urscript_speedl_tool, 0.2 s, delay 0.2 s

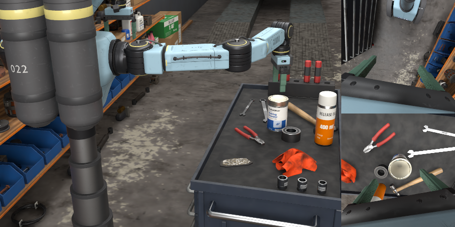R 399 609 1711, 0 100 -1, -1 1 100, 110. L -234 459 1986, 0 100 0, -97 0 24, 110. Camera 1709, -2 39 92, 100 4 0

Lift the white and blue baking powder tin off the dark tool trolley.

speedl(in_tool([-0.004, 0.018, 0.125, 0.00, 0.00, -0.04]), a=5) # right
rq_move(0) # right
speedl(in_tool([0.000, 0.000, 0.000, 0.00, 0.00, 0.00]), a=5) # left
rq_move(0) # left
